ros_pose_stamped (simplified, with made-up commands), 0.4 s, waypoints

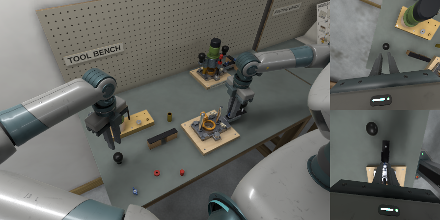R 474 -278 63, 0 1 -100, -99 16 0, 14. L 509 247 147, 0 1 -100, 45 -89 -1, 20. Base. Camera 38 309 761, 61 -34 -71, -49 -87 0
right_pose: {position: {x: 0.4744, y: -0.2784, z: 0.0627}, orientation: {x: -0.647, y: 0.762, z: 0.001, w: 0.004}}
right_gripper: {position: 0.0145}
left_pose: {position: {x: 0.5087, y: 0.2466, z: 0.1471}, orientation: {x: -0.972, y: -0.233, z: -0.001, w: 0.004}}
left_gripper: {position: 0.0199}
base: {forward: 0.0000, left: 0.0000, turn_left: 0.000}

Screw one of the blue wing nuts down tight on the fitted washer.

right_pose: {position: {x: 0.4742, y: -0.2777, z: 0.0620}, orientation: {x: -0.693, y: 0.721, z: -0.001, w: -0.003}}
right_gripper: {position: 0.0385}
left_pose: {position: {x: 0.5089, y: 0.2465, z: 0.1471}, orientation: {x: -0.972, y: -0.233, z: -0.001, w: 0.004}}
base: {forward: 0.0001, left: -0.0001, turn_left: 0.000}
